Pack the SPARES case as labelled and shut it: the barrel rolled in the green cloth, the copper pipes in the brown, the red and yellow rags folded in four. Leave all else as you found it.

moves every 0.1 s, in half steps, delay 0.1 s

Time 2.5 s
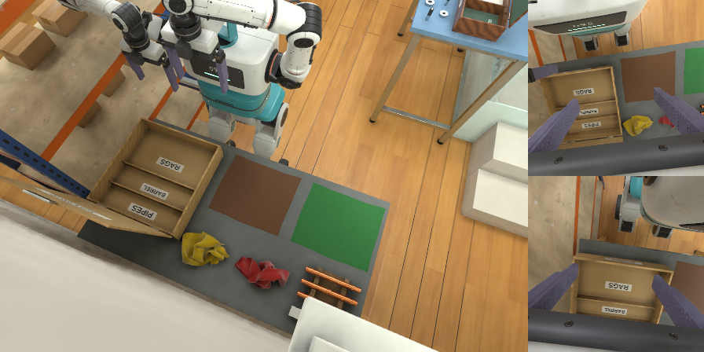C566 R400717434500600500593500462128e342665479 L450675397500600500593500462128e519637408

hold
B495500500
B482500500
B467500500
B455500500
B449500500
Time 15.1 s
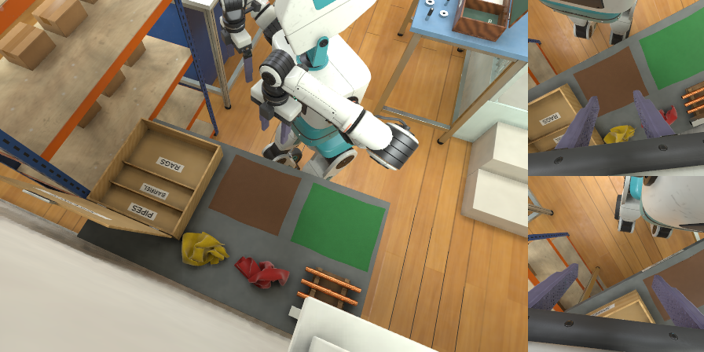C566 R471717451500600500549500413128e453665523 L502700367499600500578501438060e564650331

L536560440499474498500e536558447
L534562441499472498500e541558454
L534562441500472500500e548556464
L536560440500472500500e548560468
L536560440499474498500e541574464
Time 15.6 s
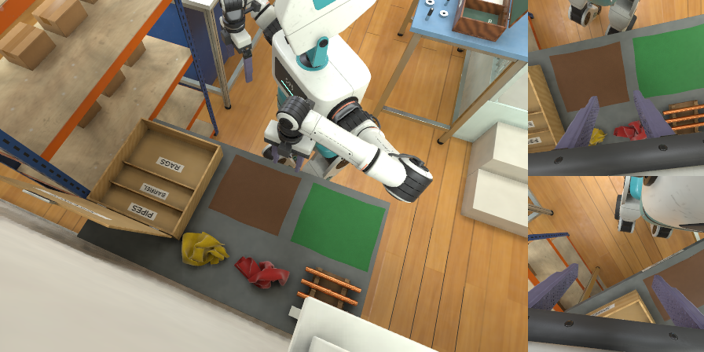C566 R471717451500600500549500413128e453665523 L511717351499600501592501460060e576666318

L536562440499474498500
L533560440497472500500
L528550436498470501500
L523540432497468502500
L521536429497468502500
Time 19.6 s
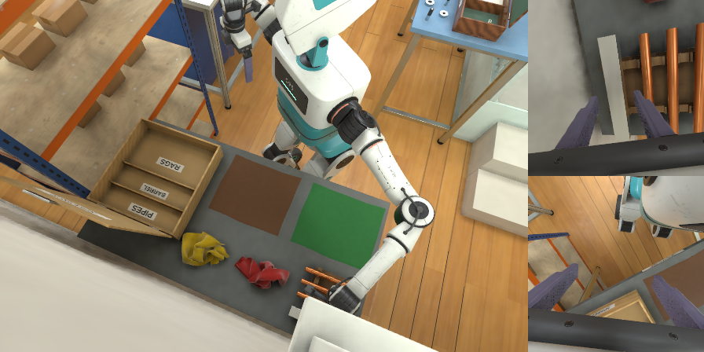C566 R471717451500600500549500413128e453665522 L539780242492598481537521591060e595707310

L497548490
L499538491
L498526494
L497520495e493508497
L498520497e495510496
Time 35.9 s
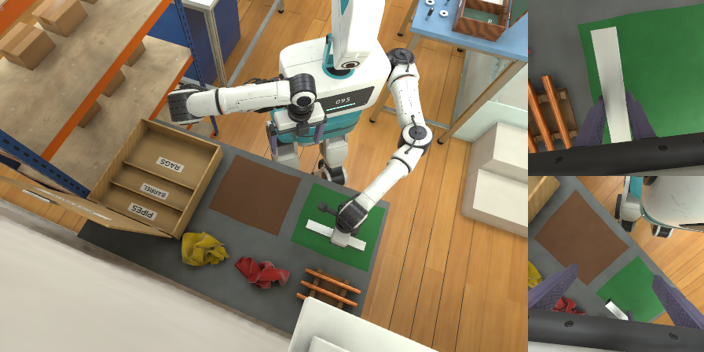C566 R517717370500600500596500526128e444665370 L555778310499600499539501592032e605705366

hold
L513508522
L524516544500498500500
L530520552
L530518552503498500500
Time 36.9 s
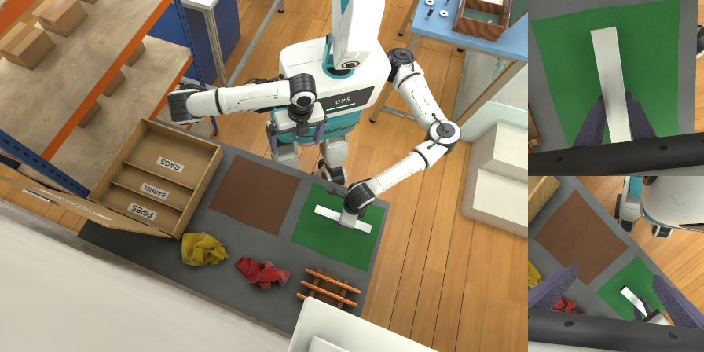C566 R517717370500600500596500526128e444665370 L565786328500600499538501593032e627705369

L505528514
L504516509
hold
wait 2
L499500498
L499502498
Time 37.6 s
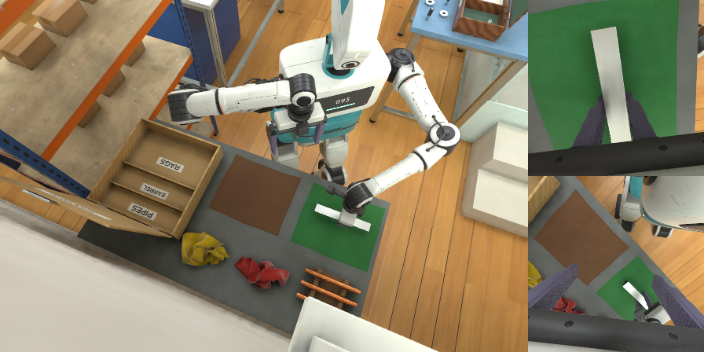C566 R517717370500600500596500526128e444665370 L566792330500600500538500593032e628708369

L500504500
L500504500
L500504500
L500504500
L500504500
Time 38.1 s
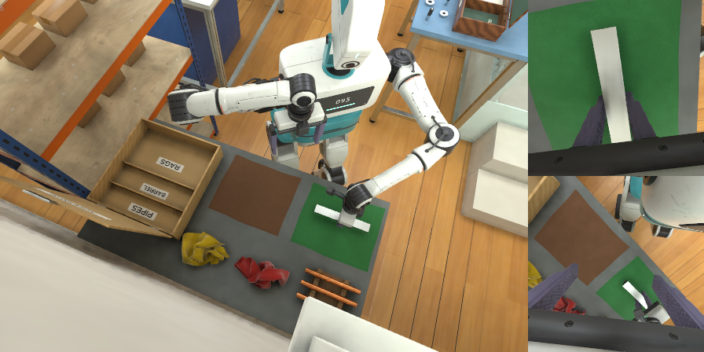C566 R517717370500600500596500526128e444665370 L566793330500600500538500593032e628708369

L500504500
L500504500
L500504500
L500504500
L500504500
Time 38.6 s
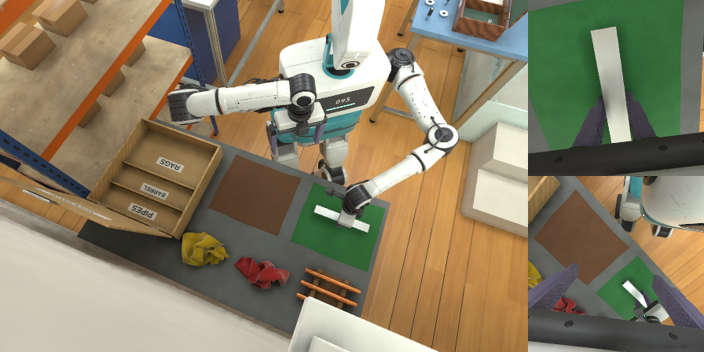C566 R517717370500600500596500526128e444665370 L566795330500600500538500593032e627709369

L500504500
L500504500
L500506500
L500508500
L500498500
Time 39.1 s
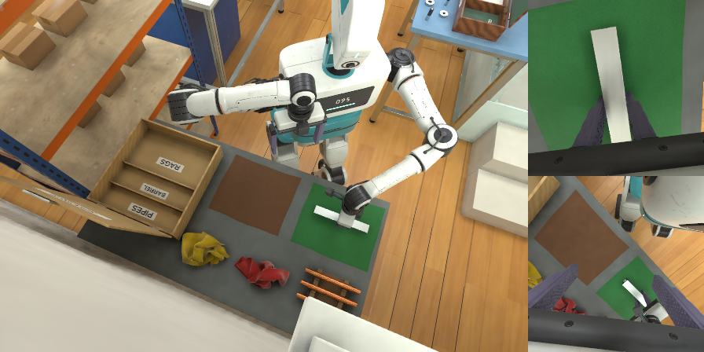C566 R517717370500600500596500526128e444665370 L566796330500600500538500593032e627710369

hold
hold
hold
hold
hold
R510518500500504500460 L500500500500500500518
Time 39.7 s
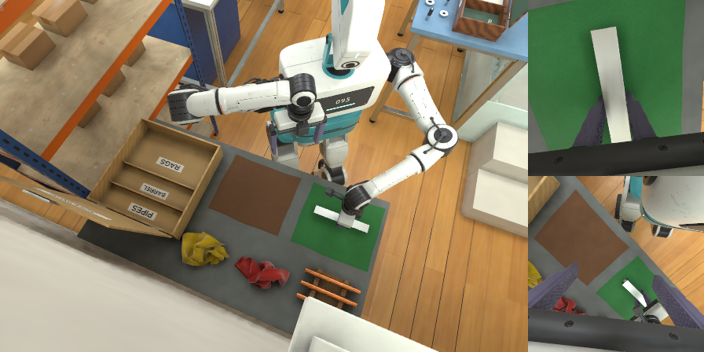C566 R517717370500600500596500526128e444665370 L565796330500600500538500593032e627710369

R519536499500510500460
R522542499500512500460
R522542499500510500500 L500496500
R523542498500510500460e516494488 L501476502
R523542498499510498460e517494490 L500454500
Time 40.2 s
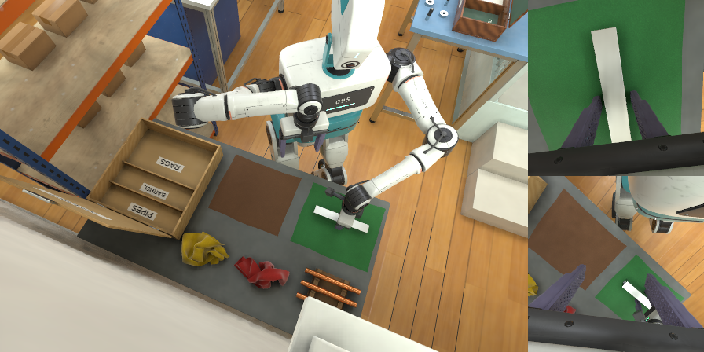C566 R522727369499600500598501518092e447665367 L565795330500600500538500592050e627710369

R522542499499512498465e518496487 L500444500
R522542499502512499500e521496485 L501448502
R522542499502510499500 L512468504500512500500
R522542499500510500500 L526488509503526500500
R523542498499512498500 L531496510503532500500
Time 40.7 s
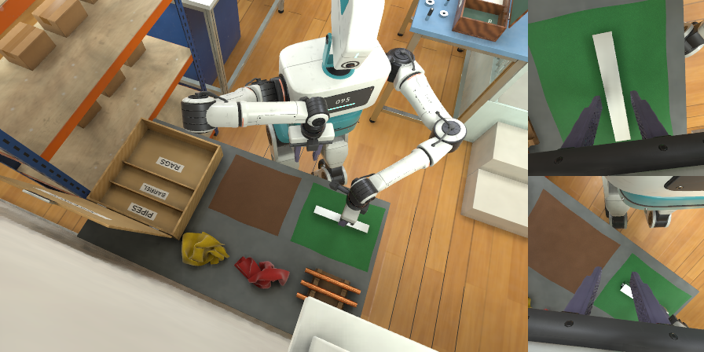C566 R528739369500600500600500507050e453663363 L567783331500600500544500590050e630703370

R522540497499512498500 L530498511500532500500
R520540498500510500500 L530498511500530500500
R522542499500510500500e534494486 L531498510500530500500
R522542499500510500500 L530498511500532500500
R522540499499510498500 L530496511500532500500
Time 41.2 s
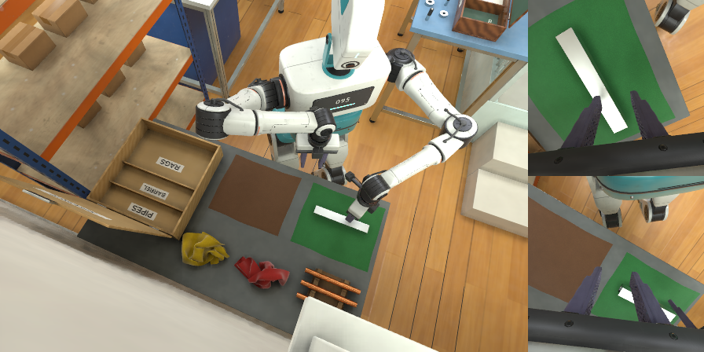C566 R534751368499600500600501497050e462662358 L576783334500600500569500573050e638703373

R519538499499510498500 L530496511502530499500
R513536498500510500500 L530498511502530499500
R513534498500510500500 L530498511500530500500
R513534498499510498500 L531498510500530500500
R513534498499508498500e525502490 L530498511500532500500
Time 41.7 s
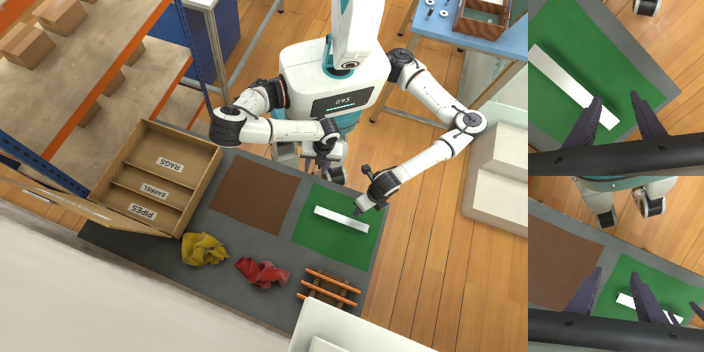C566 R539761368499600500599501487050e471663353 L584782336500600500587500550050e646703377

R512534499500508500500e527502490 L530498511500532500500
R513532498500510500500e528506488 L531496510502530499500
R513534498500510500500e530508486 L530498511502530499500
R513534498499508498500e529508489 L524506510500532500500
R512534499499508498500e527510490 L520512511500532500500
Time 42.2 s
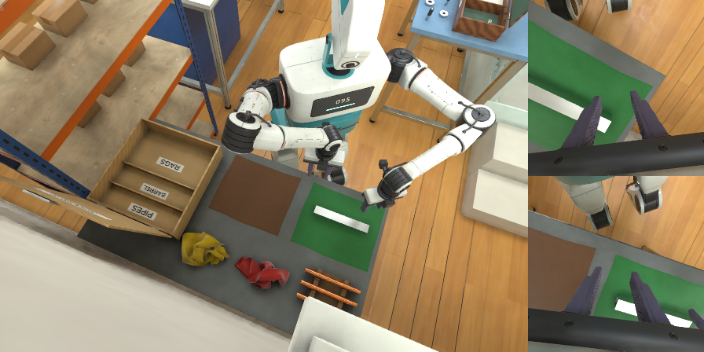C566 R542771368499600500598501478050e480665350 L592781339500600500598500521050e653702381

R513534498502510499500e529510489 L520514511500530500500
R513534498502510499500e529512489 L518516512500530500500
R513534498500508500500 L518516512500532500500
R513534501500508500500 L520514511500532500500
R513532498499510498500 L520514511500532500500
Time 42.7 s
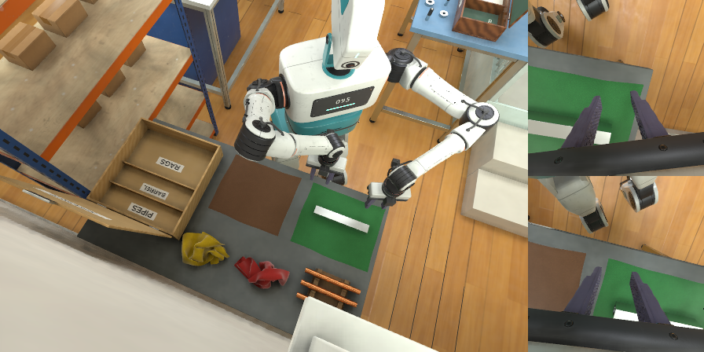C566 R546780367500600500596500470050e488668346 L598785342500600500600500491050e658705385

R513534498499510498500 L518516512500532500500
R513534498500508500500 L518516512500530500500
R512532499500508500500 L518514512500528500500
R507520500 L512508506502518499500
hold
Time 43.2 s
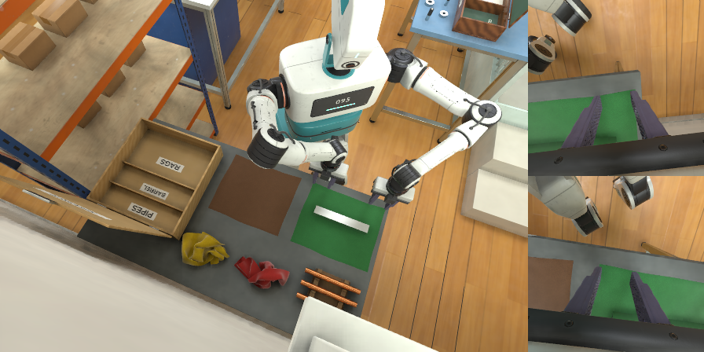C566 R549789367500600500593500463050e496673344 L603789345499600500593501464050e662707388

hold
hold
R500508497 L499510498498500501500
R499518496 L498518497
R499524496500502500500 L498522497
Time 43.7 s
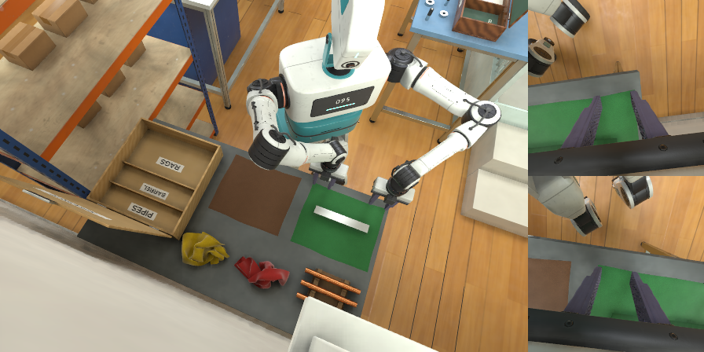C566 R550791366500600500593500463050e497674343 L603791345499600500593501462050e662707388

R498522497 L497522495499500498500
R498514497 L496516498
R499508498 L499508498
R500508500 L500506500
R500508500 L500508500
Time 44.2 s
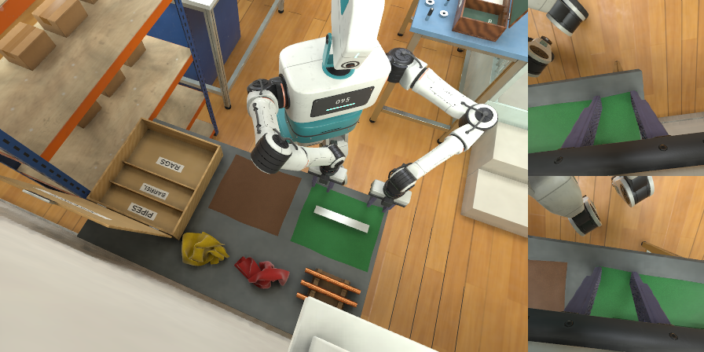C566 R549795366500600500592500462050e498677342 L602795344500600500593500462050e661710387

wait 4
R500502500 L500502500
L500506500
R500502500
R502504499500500500495 L500508500500500500494
L498506501
R504504499500500500490 L497506502500500500490
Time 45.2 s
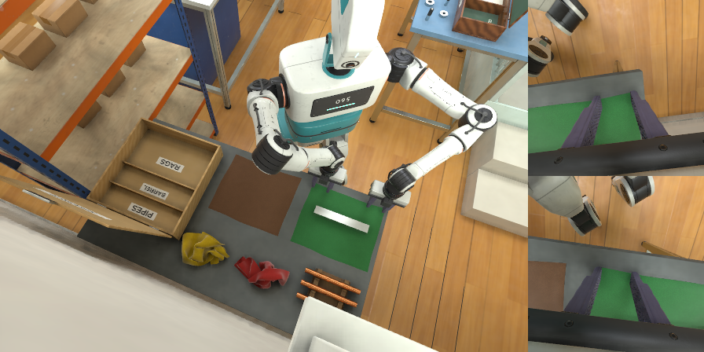C566 R549796366500600500592500462050e499678342 L602796344500600499593500462050e661710387

R506502498 L495506503
R506504498500500500490 L497506502500500500494
R503504498500500500495 L497506502
R503502498500500500490 L497506502500500500495
R503504498 L495506503
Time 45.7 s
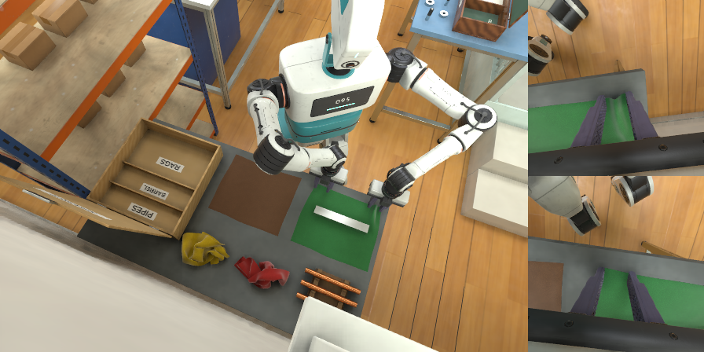C566 R550796365500600500592500462040e500678342 L601796344500600499593500463034e661710387

R504504499500500500490 L497506502502502499495
R503504498500500500493 L497506502
R503504498502500499490 L498506504500500500494
R503504498 L496506505
R503504498500500500494 L497506502503500500495
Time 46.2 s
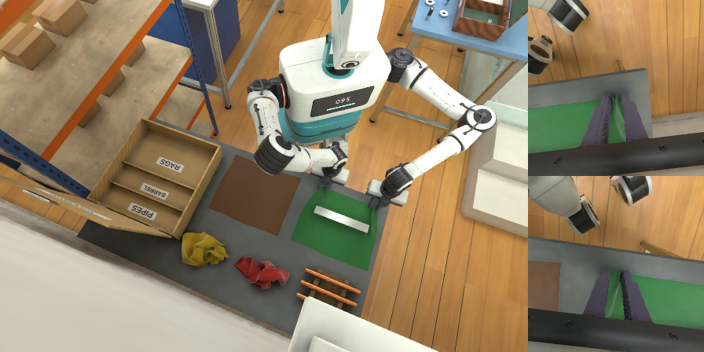C566 R551796365500600500592500462020e500679341 L600796345500600499593500462019e660710386

R503504498 L497506502
R504502499500500500495 L497506502500500500496
R504504499 L495506503
R503504498500500500497 L495506503500500500497
R503504498
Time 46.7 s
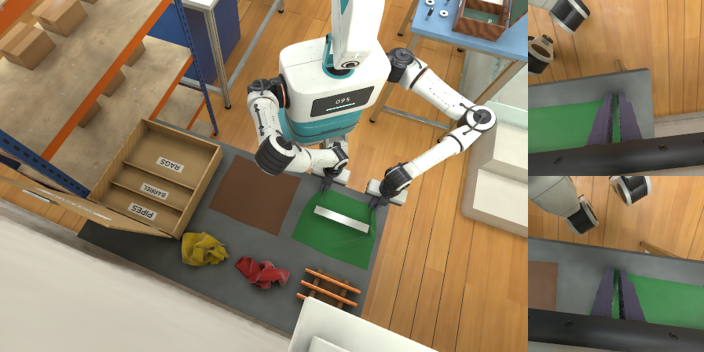C566 R552796365500600500592500462010e501679341 L599796345500600499593500462010e660710386

R503502498500500500495 L497506502502500499495
R505504497 L495508503
hold
L500506503
L500506503
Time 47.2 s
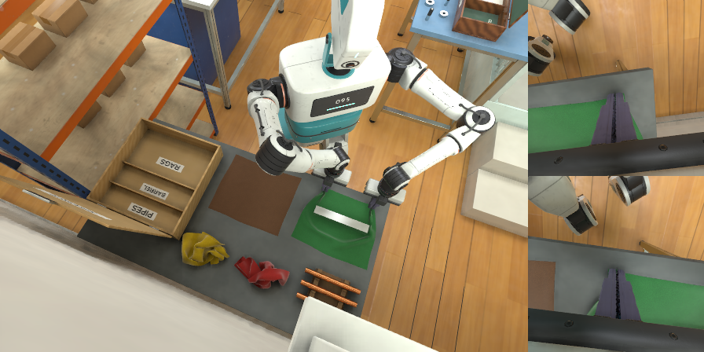C566 R553796364500600500592500462002e501679341 L598796346500600499593499463002e659710385

hold
L500508503
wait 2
R502490499501498502500 L498496501501502502500
R500478497 L498482501504502502500
R498472494 L499472496
R497470492 L497470492
R496472491 L496470491
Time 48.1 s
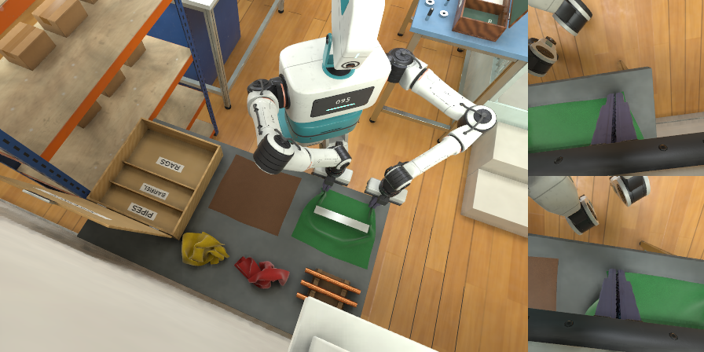C566 R553792363500600500593500462002e499677342 L598793345499600501592501462002e659709386

R495474489 L495472489
R495474486 L494474487
R494474485 L494476485
R493476483 L493476480
R493480480 L493478480
